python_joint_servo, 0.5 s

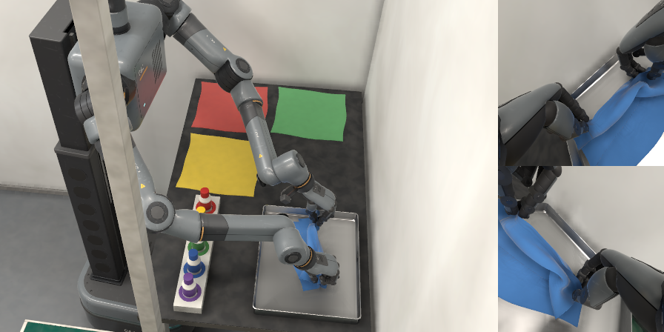R joints 34 41 -45 68 53 -38 5, 679 -276 22, 1 0 -100, 94 35 1, 9, tips 17 33 124, 25 61 124, 6 56 125, -13 40 67. L joints 57 3 -73 55 20 -61 77, 645 -107 63, -1 -1 -100, -100 -1 1, 0, tips 15 -36 124, 24 -50 125, 6 -50 124, -14 -42 56. Torso joints 742. Base. Camera 650 -1233 1492, -13 66 -74, 98 22 2
right.servo_j([0.597, 0.722, -0.777, 1.192, 0.920, -0.666, 0.083])
right.gripper.move(0.009)
right.move_thumb(0.017, 0.033, 0.124)
right.move_index(0.025, 0.061, 0.124)
right.move_middle(0.006, 0.056, 0.125)
right.move_ring(-0.013, 0.040, 0.067)
left.servo_j([0.989, 0.059, -1.267, 0.953, 0.351, -1.069, 1.350])
left.gripper.move(0.000)
left.move_thumb(0.015, -0.036, 0.124)
left.move_index(0.024, -0.050, 0.125)
left.move_middle(0.006, -0.050, 0.124)
left.move_ring(-0.014, -0.042, 0.056)
torso.move(0.742)
base.move(0.000, 0.000, 0.000)

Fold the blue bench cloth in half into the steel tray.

right.servo_j([0.597, 0.717, -0.779, 1.183, 0.923, -0.660, 0.079])
right.gripper.move(0.000)
right.move_thumb(0.017, 0.035, 0.123)
right.move_index(0.024, 0.053, 0.125)
right.move_middle(0.006, 0.051, 0.125)
right.move_ring(-0.013, 0.040, 0.066)
left.servo_j([0.991, 0.056, -1.268, 0.946, 0.354, -1.067, 1.348])
left.move_thumb(0.021, -0.066, 0.111)
left.move_index(0.023, -0.034, 0.118)
left.move_middle(0.006, -0.039, 0.117)
left.move_ring(-0.013, -0.042, 0.057)
